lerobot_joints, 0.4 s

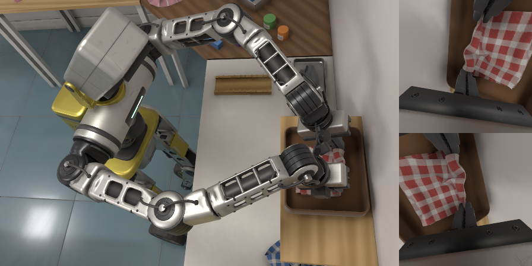R joints 100 10 -84 49 83 -75 -61, 664 -51 351, 45 18 -88, 87 14 47, 4. L joints 113 7 -111 55 97 -70 -34, 647 62 352, 48 3 -88, -87 -14 -48, 2. Torso joints 446. Base. Camera 592 -376 1222, -30 38 -88, 92 34 -17
{"right_j1.pos": 99.8, "right_j2.pos": 9.7, "right_j3.pos": -83.7, "right_j4.pos": 48.6, "right_j5.pos": 83.4, "right_j6.pos": -74.9, "right_j7.pos": -60.8, "right_grip.pos": 3, "left_j1.pos": 113.1, "left_j2.pos": 7.2, "left_j3.pos": -111.3, "left_j4.pos": 55.1, "left_j5.pos": 97.2, "left_j6.pos": -70.2, "left_j7.pos": -34.4, "left_grip.pos": 2, "t1.pos": 445.7, "forward.pos": 0.0, "left.pos": 0.0, "turn_left.pos": 0.0}

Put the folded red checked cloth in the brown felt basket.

{"right_j1.pos": 98.3, "right_j2.pos": 9.3, "right_j3.pos": -84.2, "right_j4.pos": 48.2, "right_j5.pos": 82.0, "right_j6.pos": -72.9, "right_j7.pos": -60.1, "right_grip.pos": 3, "left_j1.pos": 112.3, "left_j2.pos": 7.3, "left_j3.pos": -113.4, "left_j4.pos": 55.3, "left_j5.pos": 97.5, "left_j6.pos": -67.0, "left_j7.pos": -34.8, "left_grip.pos": 2, "t1.pos": 445.6, "forward.pos": 0.0, "left.pos": 0.0, "turn_left.pos": 0.0}
